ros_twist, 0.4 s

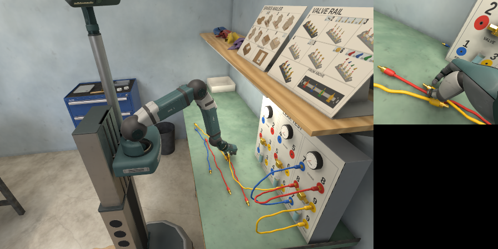R 573 265 23, 0 35 -94, 100 -1 0, 7, tips 15 32 124, 16 63 125, 6 43 74. Base. Camera 264 -769 909, 3 86 -52, 100 -7 -6

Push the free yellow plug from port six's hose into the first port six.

twist: {linear: {x: 0.039, y: -0.003, z: 0.002}, angular: {x: -0.01, y: 0.00, z: -0.02}}
gripper: {position: 0.010}
thumb: {thumb_x: 0.000, thumb_y: 0.000, thumb_z: 0.000}
index: {index_x: 0.000, index_y: 0.000, index_z: 0.000}
middle: {middle_x: 0.000, middle_y: 0.000, middle_z: 0.000}
cmd_vel: {linear: {x: 0.000, y: 0.000}, angular: {z: 0.000}}
